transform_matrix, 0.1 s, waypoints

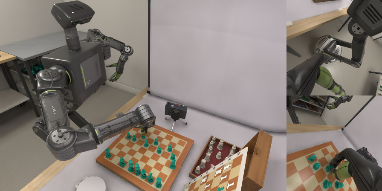R 432 -115 817, 1 1 -100, -26 97 0, 4, tips 15 36 124, 24 55 125, 7 55 126, -10 41 60, -22 40 54. L -15 347 855, -85 -20 -48, -49 63 60, 96, tips 15 12 123, 21 -106 124, 4 -106 125, -13 -107 122, -28 -104 102. Base. Camera 659 -722 1453, -30 78 -55, 94 34 -1
right matrix: -0.967 -0.256 0.010 0.432 -0.256 0.967 0.006 -0.115 -0.011 0.003 -1.000 0.817; gripper: 0.004; thumb: 0.015 0.036 0.124; index: 0.024 0.055 0.125; middle: 0.007 0.055 0.126; ring: -0.010 0.041 0.060; little: -0.022 0.040 0.054
left matrix: -0.181 -0.490 -0.853 -0.015 -0.748 0.632 -0.204 0.347 0.639 0.601 -0.481 0.855; gripper: 0.096; thumb: 0.015 0.012 0.123; index: 0.021 -0.106 0.124; middle: 0.004 -0.106 0.125; ring: -0.013 -0.107 0.122; little: -0.028 -0.104 0.102
base: 0.000 0.000 0.000

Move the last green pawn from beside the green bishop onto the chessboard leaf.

right matrix: -0.970 -0.241 0.009 0.432 -0.241 0.970 0.001 -0.115 -0.009 -0.001 -1.000 0.808; gripper: 0.002; ring: -0.010 0.042 0.059; little: -0.021 0.040 0.054
left matrix: -0.181 -0.490 -0.853 -0.016 -0.757 0.623 -0.197 0.346 0.628 0.610 -0.483 0.856
